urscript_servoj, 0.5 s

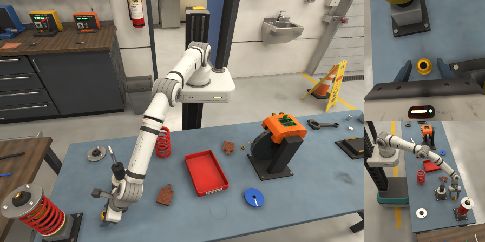R joints 22 85 43 -47 45 -83, 731 -401 769, 4 -58 -81, -100 -6 0, 62. Torso joints 583. Base. Camera 1017 -105 1528, -74 1 -67, 1 100 1
servoj([0.3894, 1.4832, 0.7554, -0.8280, 0.7888, -1.4551])
rq_move(111)
set_torso([0.583])
set_base([0.000, 0.000, 0.0000])

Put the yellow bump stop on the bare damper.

servoj([0.3893, 1.5044, 0.7309, -0.8262, 0.7908, -1.4582])
rq_move(199)
